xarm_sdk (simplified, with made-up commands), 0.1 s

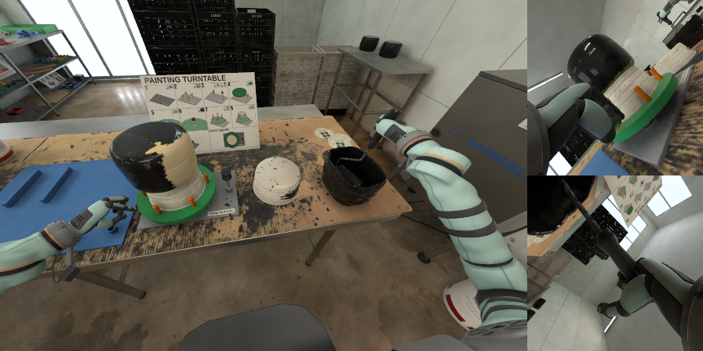R 520 -456 1115, 75 -66 -3, 66 74 14, 9, tips 13 12 105, 16 34 55, 5 33 54. L 460 276 938, 50 -49 -71, -51 50 -70, 0, tips 18 -37 67, 15 -39 104, 5 -36 62. Base. Head -11 40. Camera 143 -16 1363, 66 -14 -74, -19 -98 2
right.set_servo_cartesian([520.3, -456.5, 1115.0, 102.5, 82.0, 60.9])
right.set_gripper_position(99)
right.move_thumb(12.5, 11.9, 104.6)
right.move_index(16.3, 34.5, 55.3)
right.move_middle(4.9, 33.3, 54.5)
left.set_servo_cartesian([460.0, 276.2, 938.2, -135.4, 0.1, -134.3])
left.set_gripper_position(0)
left.move_thumb(17.8, -37.0, 67.5)
left.move_index(14.8, -38.8, 104.2)
left.move_middle(5.2, -36.1, 62.5)
base.move(0.0, 0.0, 0.0)
head.move(-10.9, 40.1)

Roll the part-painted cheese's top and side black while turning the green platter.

right.set_servo_cartesian([520.5, -456.2, 1122.0, 103.3, 81.9, 61.7])
right.set_gripper_position(129)
right.move_thumb(12.6, 12.1, 104.6)
right.move_index(16.7, 37.6, 53.0)
right.move_middle(5.6, 36.4, 52.6)
left.set_servo_cartesian([443.8, 261.2, 937.5, -135.2, -0.4, -131.4])
left.move_thumb(18.4, -37.2, 68.3)
left.move_index(14.4, -39.5, 104.6)
left.move_middle(5.2, -36.1, 62.4)
base.move(0.0, -0.1, 0.0)
